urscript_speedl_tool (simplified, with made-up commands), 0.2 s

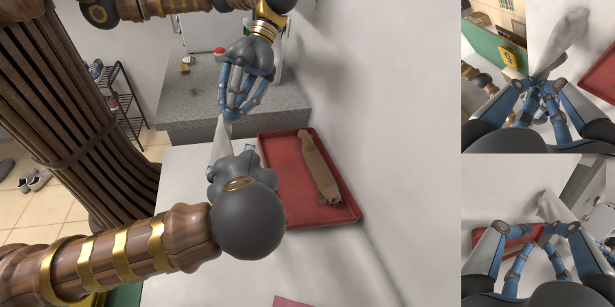R 4 414 307, -1 69 72, 28 -69 67, 41, tips 0 -30 178, 30 0 179, 0 30 179, -30 1 179. L -18 327 447, -44 76 -48, 30 63 71, 0, tips 0 6 177, 11 -2 181, -4 -9 183, -13 1 181. Base. Camera 1419, -4 74 68, 100 5 0

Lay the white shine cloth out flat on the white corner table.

right: speedl(in_tool([-0.025, 0.004, 0.042, 0.13, 0.33, -0.56]), a=5)
right: rq_move(205)
right: set_thumb([0.000, 0.005, 0.000])
right: set_index([0.000, 0.000, 0.000])
right: set_middle([0.000, 0.000, 0.000])
right: set_ring([0.005, -0.005, 0.001])
left: speedl(in_tool([0.000, 0.001, -0.001, 0.00, 0.00, 0.00]), a=5)
left: rq_move(255)
left: set_thumb([0.000, 0.000, 0.000])
left: set_index([0.000, 0.000, 0.000])
left: set_middle([0.000, 0.000, 0.000])
left: set_ring([0.000, 0.000, 0.000])
set_base([0.000, 0.000, 0.00])
